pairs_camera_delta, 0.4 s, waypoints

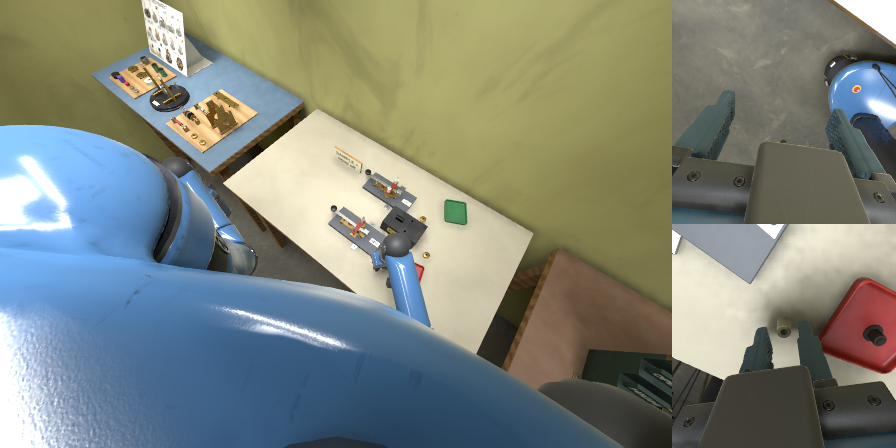R 168 157 829, 0 43 90, 99 -13 6, 29. L -451 -56 839, 0 43 90, 93 34 -16, 94. Base. Camera 855, 0 -43 -90

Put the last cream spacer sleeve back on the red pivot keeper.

R: position x=-1 y=+9 z=+20 rotation rx=+0.1 ry=+0.0 rz=+0.0 | L: position x=+0 y=+0 z=+0 | base forward=+0 left=+0 turn_left=+0.0
